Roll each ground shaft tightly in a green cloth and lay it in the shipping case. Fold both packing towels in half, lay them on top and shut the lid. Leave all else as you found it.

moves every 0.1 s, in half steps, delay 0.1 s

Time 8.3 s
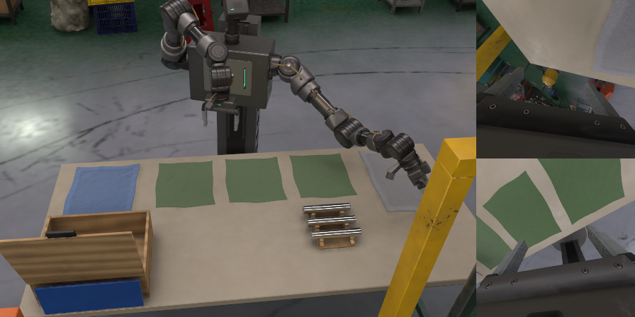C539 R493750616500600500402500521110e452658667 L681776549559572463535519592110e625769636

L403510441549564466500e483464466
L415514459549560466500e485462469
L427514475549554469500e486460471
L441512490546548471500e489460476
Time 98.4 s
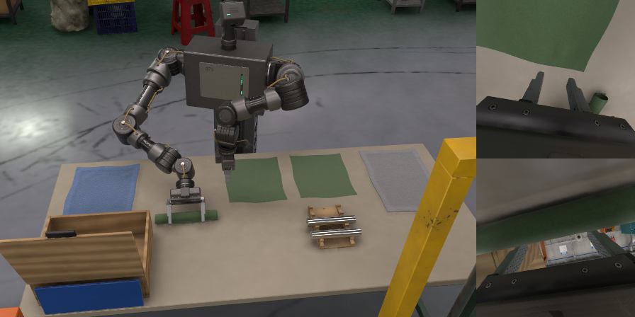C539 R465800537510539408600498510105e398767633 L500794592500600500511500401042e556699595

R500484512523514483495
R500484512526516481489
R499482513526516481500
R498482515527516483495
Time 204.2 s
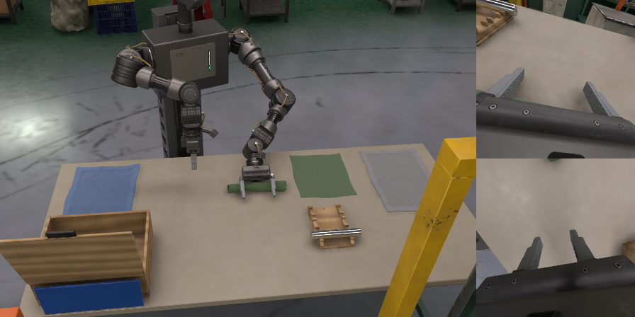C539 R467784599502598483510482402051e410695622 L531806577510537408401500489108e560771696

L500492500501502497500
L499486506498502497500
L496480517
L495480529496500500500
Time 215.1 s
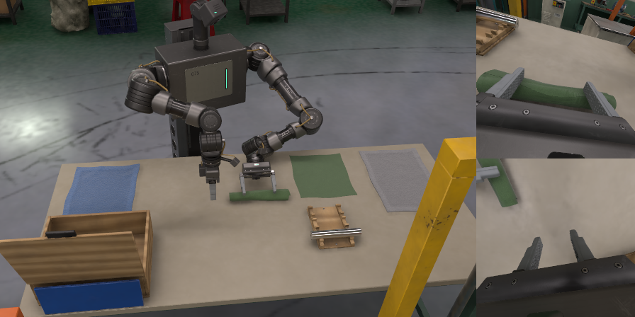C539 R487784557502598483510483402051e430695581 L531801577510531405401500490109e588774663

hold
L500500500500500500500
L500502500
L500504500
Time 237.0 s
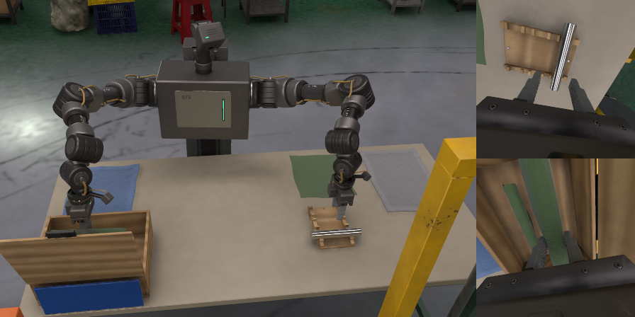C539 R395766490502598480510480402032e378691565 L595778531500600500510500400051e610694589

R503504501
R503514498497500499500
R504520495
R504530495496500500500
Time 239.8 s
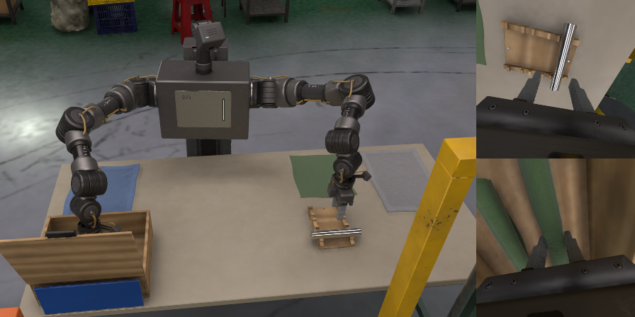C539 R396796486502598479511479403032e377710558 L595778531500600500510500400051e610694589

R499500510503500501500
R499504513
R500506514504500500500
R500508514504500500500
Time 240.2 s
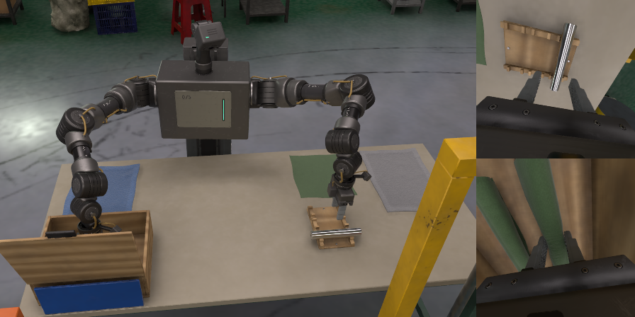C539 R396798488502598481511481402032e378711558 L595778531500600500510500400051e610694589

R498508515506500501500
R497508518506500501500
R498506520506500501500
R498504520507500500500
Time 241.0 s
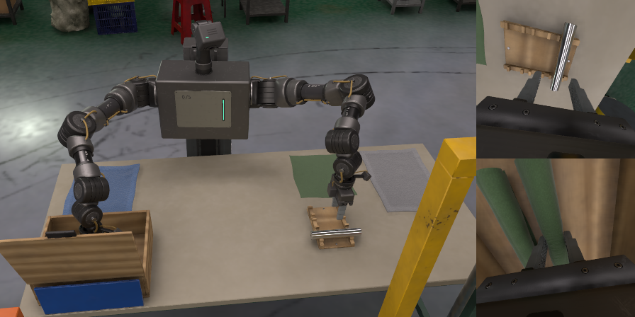C539 R396804493501600491511491401032e379714557 L595778531500600500510500400051e610694589

R502496506503500501500
hold
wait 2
R499492503
R499494503
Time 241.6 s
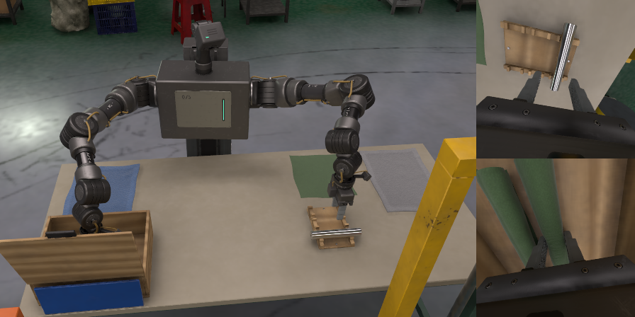C539 R396804494501600493511493401032e381715556 L595778531500600500510500400051e610694589

hold
R502494503
R502494503
R501496502
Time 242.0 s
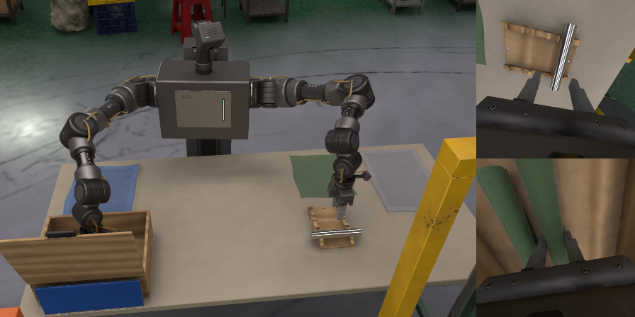C539 R395805494501600493511493401032e380715556 L595778531500600500510500400051e610694589

R499496503
hold
R499496503
hold
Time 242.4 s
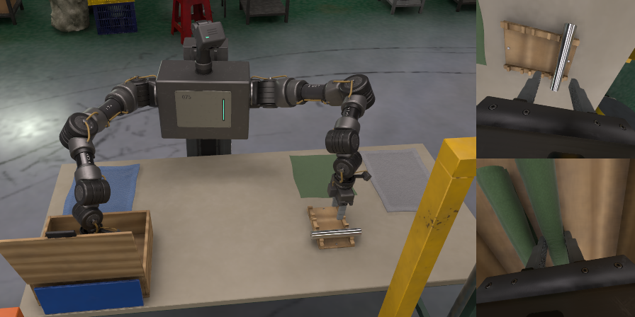C539 R395805494501600493511493401032e380715557 L595778531500600500510500400051e610694589

hold
hold
hold
hold
R501492502
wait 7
R501498502500500500510
R501502502500500500503
R499504503
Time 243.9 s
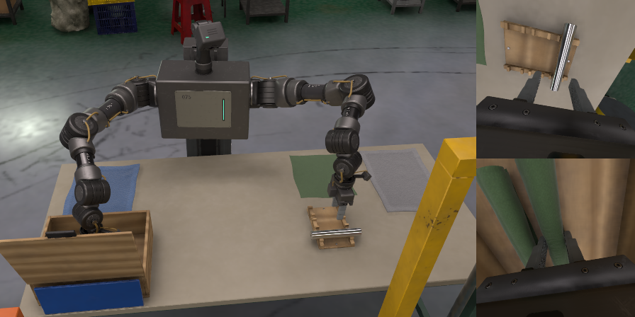C539 R396805494501600493511493401032e380715556 L595778531500600500510500400051e610694589

hold
hold
R500502500500500500504
hold
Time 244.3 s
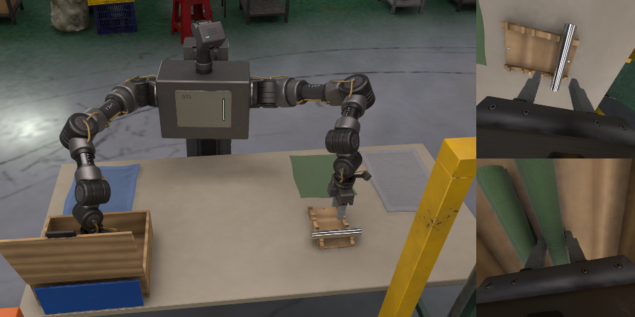C539 R396806495501600493511493401035e380716556 L595778531500600500510500400051e610694589

hold
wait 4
R500498500500500500503
R498494501
R499486503
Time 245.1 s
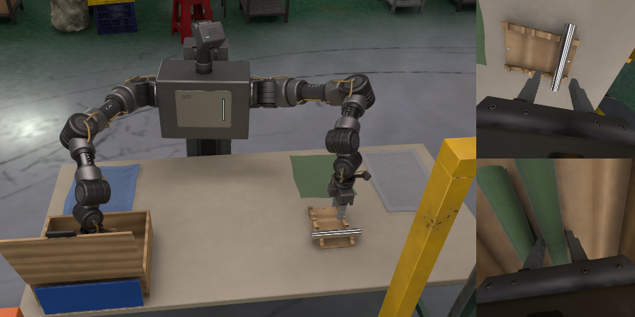C539 R396806495501600493511493401039e380716556 L595778531500600500510500400051e610694589

R499478503
R501472502 L500500500
R499464503 L500504500
R500456504 L501510497
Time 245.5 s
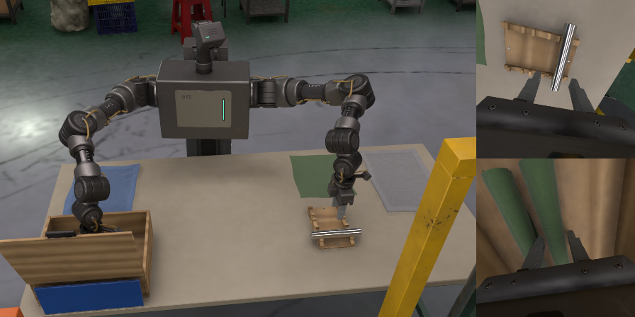C539 R396802495501600493511493401042e379713557 L595778531500600500510500400051e610694589

R500450504 L501516497
R499448506 L502520496
R499446503 L501528494
R499446503 L502532492500498500500
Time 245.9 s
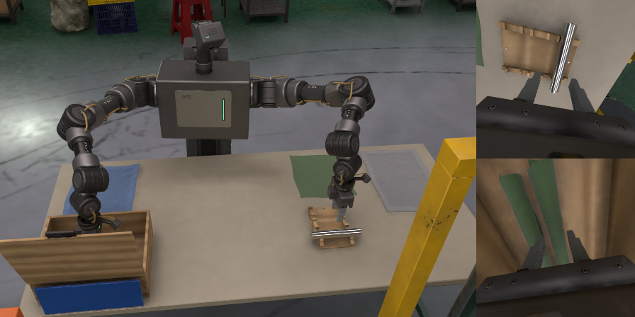C539 R396793496501600493511493401042e379707559 L596781530500600500510500400051e610696588

R499446503 L502536492
R499446503 L502536492
R500450504 L503530493
R499456503 L501524494
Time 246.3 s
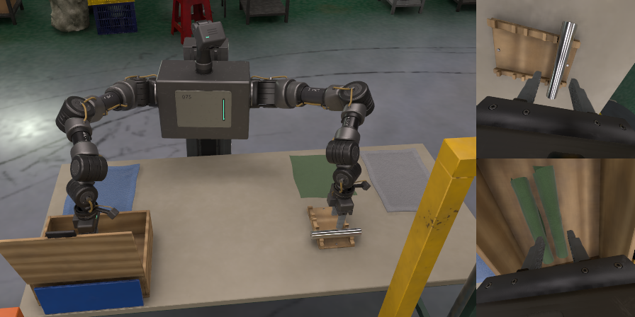C539 R395782496501600493511493401042e379701560 L596788529500600500511500401051e610700586

R499466503 L502518496e504520495
R501478502 L501512497e506518498
R500490500
hold
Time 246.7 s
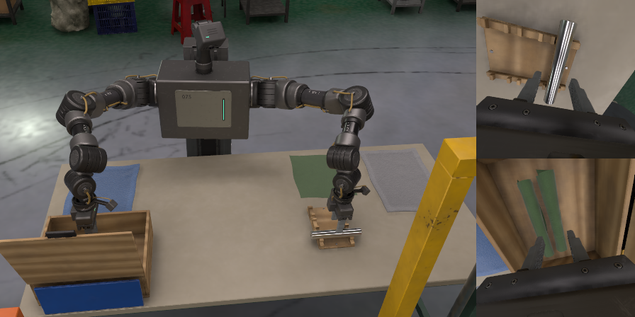C539 R395775497501600493511493401042e380697561 L596792528500600500511500401051e610703584

hold
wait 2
L500500500
hold
R500502500
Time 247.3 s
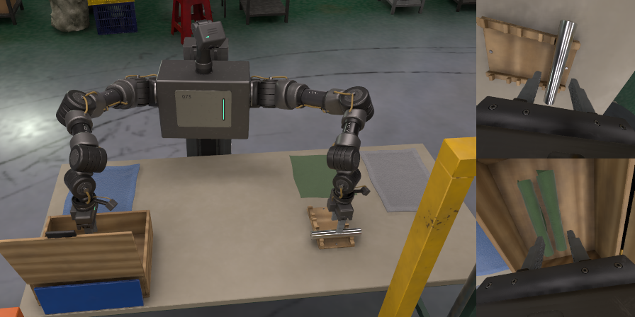C539 R395774497501600493511493401042e380697561 L596792528500600500511500401051e610704584

hold
hold
hold
R500500500 L500504500
L500508500
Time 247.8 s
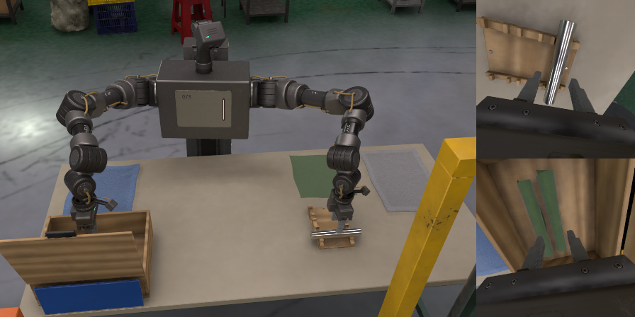C539 R395775497501600493511493401042e380697561 L596792528500600500511500401051e610704584

L500514500
L500518500
L500522500500498500500
L500526500
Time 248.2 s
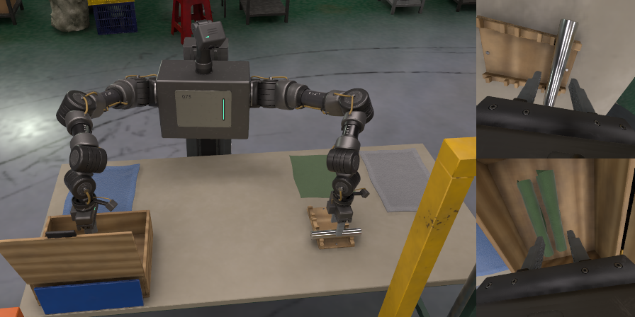C539 R395775497501600493511493401042e380697561 L596795528500600500511500401051e610705584

L500528500
L502528499
L502524499e506526498
L500522500
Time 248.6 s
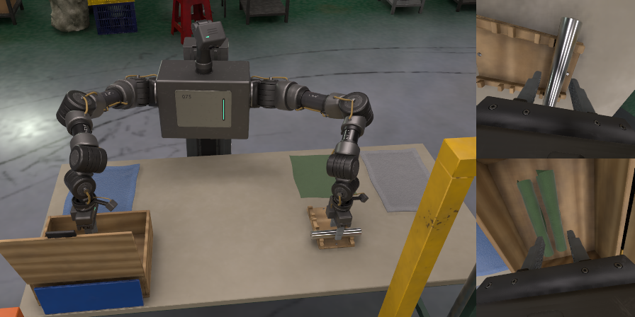C539 R395775497501600493511493401042e380697561 L597801527500600500511500401051e610708583

L500516500
L500512500
hold
hold
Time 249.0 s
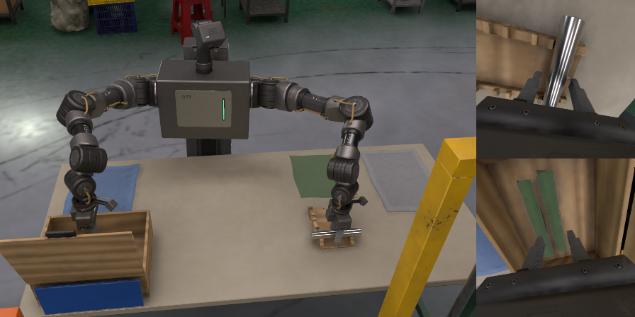C539 R395775497501600493511493401042e380697561 L597804527500600500511500401051e611712582

hold
L500500500499500498490
hold
L500500500500500500500
hold
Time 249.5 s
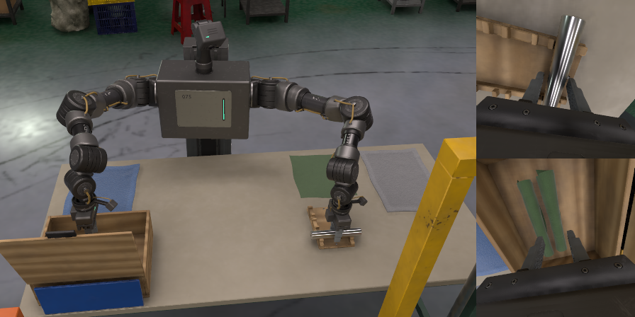C539 R395775497501600493511493401042e380697561 L597804527501600500511500401042e611712582

L500500500500500500493
hold
hold
hold
L498498501500500500465
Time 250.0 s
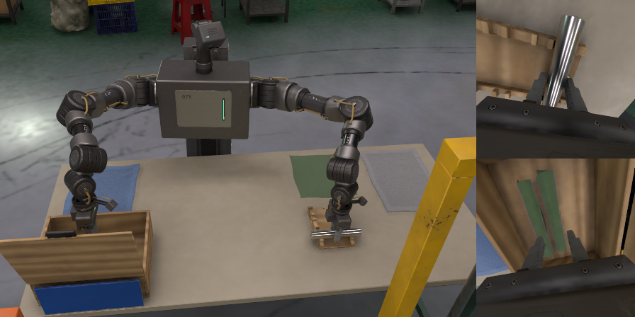C539 R395775497501600493511493401042e380697561 L597804527500600500511500401034e611712582

hold
hold
hold
hold
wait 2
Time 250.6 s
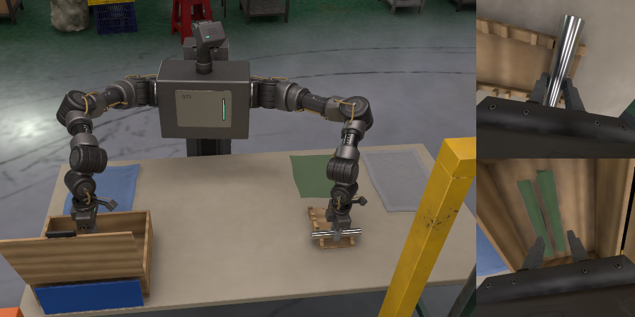C539 R395775496501600493511493401042e380697561 L597804527500600500511500401029e611712582

hold
R503500505 L500496500
R509500511500502500500 L500494500
R515498519500504500500 L498488501
R522498527500506500497 L498482501
R527498535500508500497 L498476501
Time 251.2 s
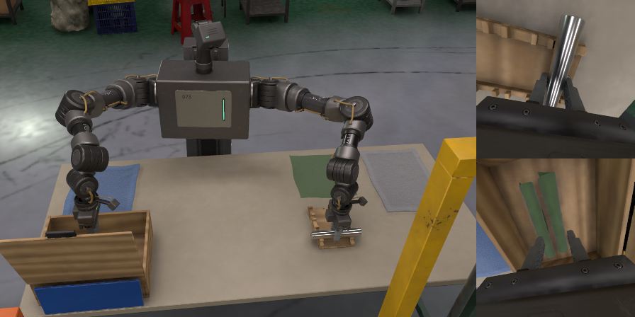C539 R397775498501600493510493401042e379697562 L597804527500600500511500401029e611712582

R534498542502510499500e487484513 L498472501
R541498550502512499500e493476514 L498466501
R547500555504512500500e494478513 L498458501
R551498562504514500500e492486510 L497456502
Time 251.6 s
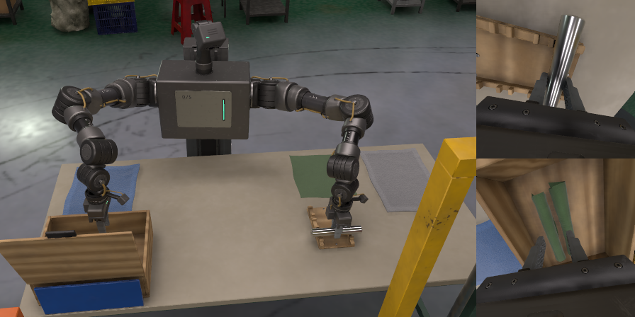C539 R404775506500600494503494400039e376694564 L597800527500600500511500401029e611710583

R554500565502514499500e494488509 L493460504
R555500567502516499500e502478511 L487462506500502500500
R557498568502516499497e508476509 L484464508500504500500
R557498568503514498500e511484502 L479468508500506500500
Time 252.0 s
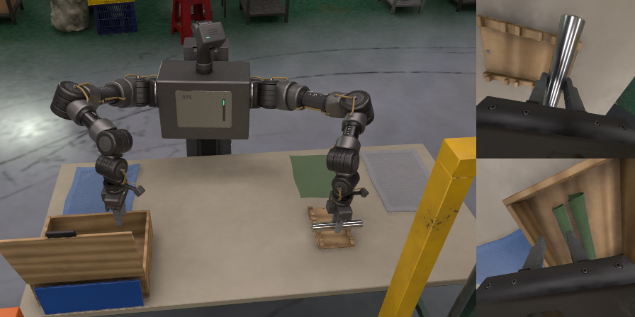C539 R415775518500600495493495400039e375690567 L596794528500600500511500401029e611707584

R556500566503514498500 L477476512500506500500
R556500566504516500500 L473476513500508500500
R556500566504516500500 L471478514500508500500
R557498568502514499500 L473478513500506500500
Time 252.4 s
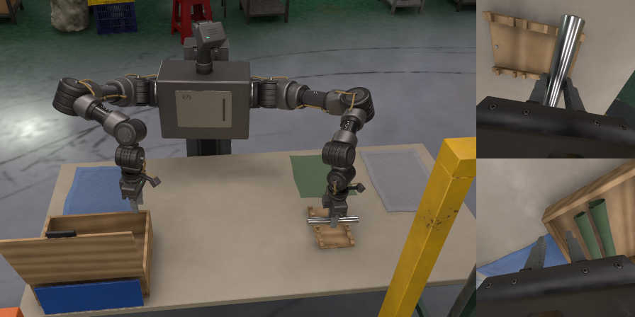C539 R426775531499600497483497402036e378688567 L591789530500600500507500400029e611704585

R556498566502514499497 L474480514500506500500
R553498564502514499497 L473480513500506500500
R548500557503514498500e532492494 L474480512500506500500
R540500548503512498500 L479482508500504500500
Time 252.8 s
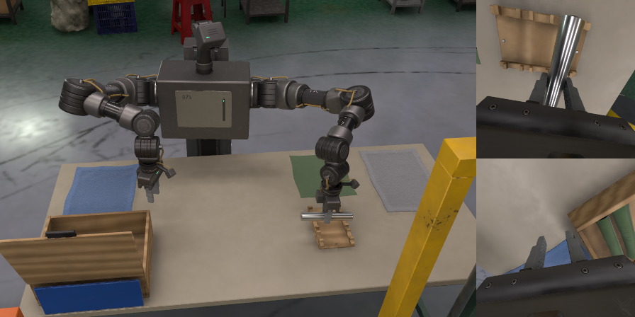C539 R438775544499600498473498404033e383687565 L586787532500600500502500400029e611702586

R533500541502508499500 L484484508500504500500
R524500530502506499500 L488488508
R516500521 L490488506500502500500
R508498512
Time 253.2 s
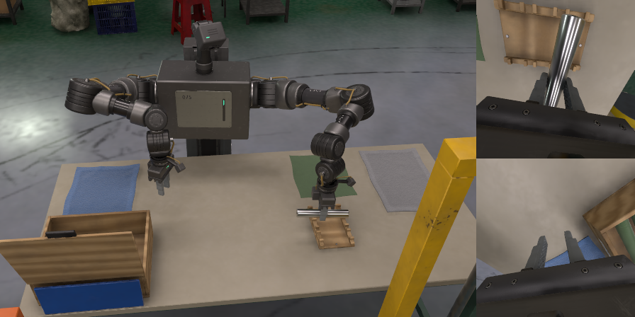C539 R445775552500600499467499406033e388686564 L583785534500600500499500400029e610701586

hold
hold
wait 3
L497492502
hold
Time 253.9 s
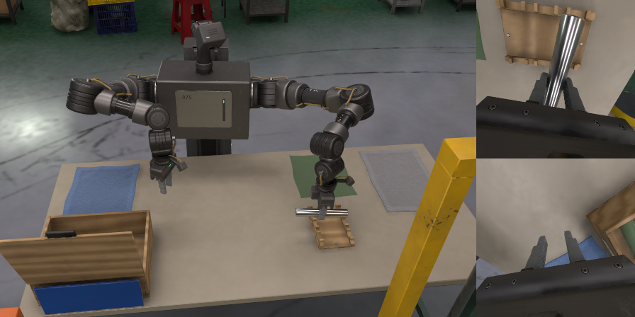C539 R446775554500600500466500406033e388686564 L582785534500600500499500400029e610701586

hold
hold
B499500497
B498500490
B496500478
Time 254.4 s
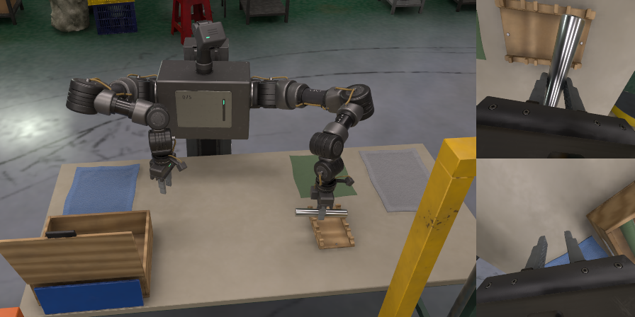C539 R446775554500600500466500406033e388686564 L582785534500600500499500400029e610701586

R495498503500502500500 B493500467
L494490502 B490500456
R493498504 B488501447
L497490502 B487501438
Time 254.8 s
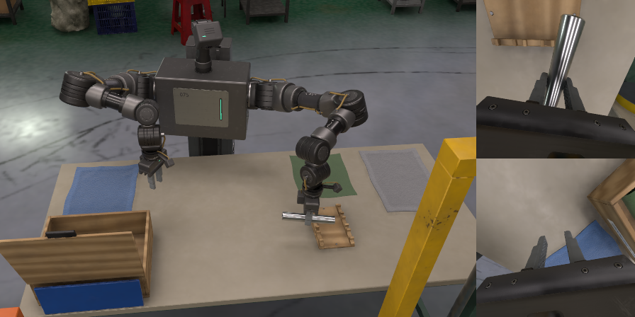C539 R434775561500600500455500411033e380686575 L567785526500600500488500401029e603701577

L496490500500502500500 B485501432
B484501429
B484501424
L499492503 B483501421
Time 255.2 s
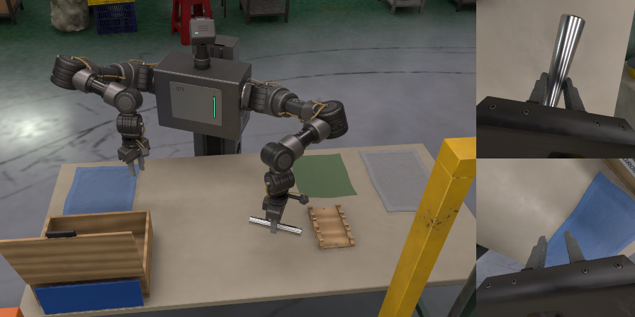C539 R414775579500600500438500422033e365686603 L537784517500600501467501406029e583701559

R499500503 B482501420
B483501422
B484501426
B485501429
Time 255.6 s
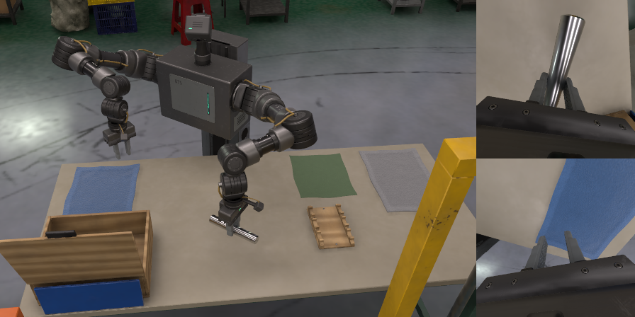C539 R397775603500600500421500439033e355686638 L502784514500600500445500416029e557701544

B486501437
B488501445
L504494502 B490501454
B492501463
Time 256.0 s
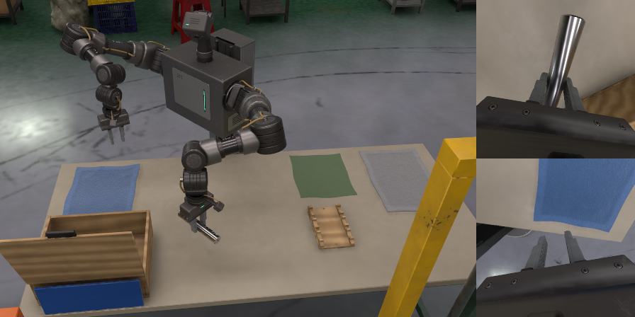C539 R388775625500600500411500455033e353686669 L474784518500600500431500428029e533701537

B494501474
R502498499 L503492501 B497500485
L504492500500498500500 B497500495
B489500500
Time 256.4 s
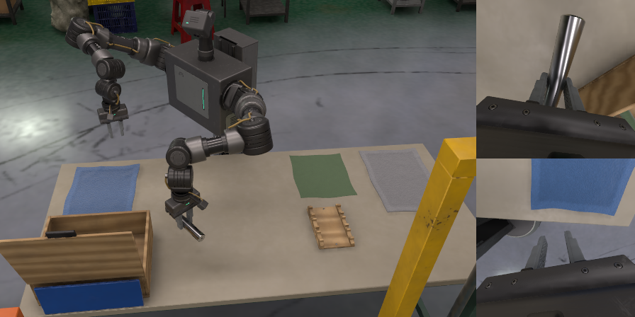C539 R386775633500600500408500461033e354686682 L465784520500600500426500433029e522701535

R503500501 B475500501
B460500501
B450500501
B443500501
